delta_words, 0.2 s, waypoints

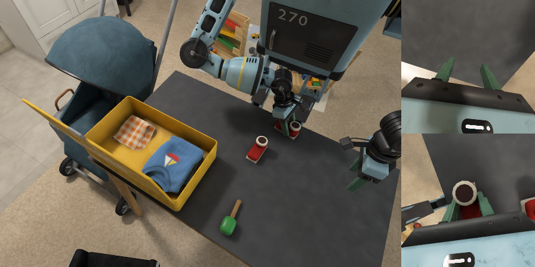R 343 784 565, 33 90 -28, -64 0 -77, 41. L 434 655 300, -5 100 -8, 44 9 89, 60. Base. Camera 806, 0 82 57, 100 0 0

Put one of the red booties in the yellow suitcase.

R left 1 up 11 close 3 L tipaway 0 B500500500
